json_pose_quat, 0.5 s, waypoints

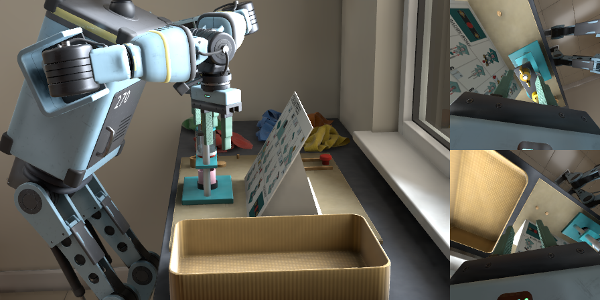R 447 -349 263, 0 0 -100, -84 55 0, 47. L 348 -70 239, 0 0 -100, -90 43 0, 47. Base. Camera 784 -1714 654, -22 93 -28, 98 22 -3
{"right": {"position": [0.447, -0.349, 0.263], "rotation": [0.001, -0.476, 0.879, 0.002], "gripper": 0.047}, "left": {"position": [0.348, -0.070, 0.239], "rotation": [0.001, 0.533, -0.846, 0.001], "gripper": 0.047}, "base": [0.000, 0.000, 0.000]}

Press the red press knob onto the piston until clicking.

{"right": {"position": [0.447, -0.349, 0.264]}, "left": {"position": [0.405, 0.049, 0.303], "rotation": [0.004, 0.576, -0.818, -0.002]}}
